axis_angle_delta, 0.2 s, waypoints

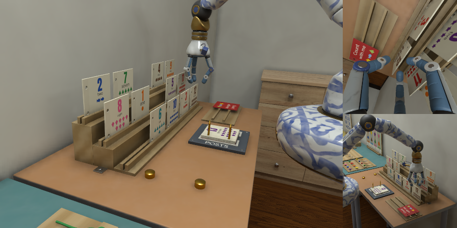R 534 -228 134, 0 1 -100, 100 0 0, 38, tips 0 -32 147, 21 13 147, -21 12 147. Base. Camera 277 701 301, 34 -89 -31, -93 -37 5

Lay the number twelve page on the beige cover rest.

position: 0.9 -0.4 -0.8; rotation: -0.61 -0.79 -0.01 0.5; gripper: 2.7; thumb: 0.0 0.8 0.0; index: -0.5 -0.3 -0.1; middle: 0.4 -0.3 -0.1
base: 0.0 0.0 0.0
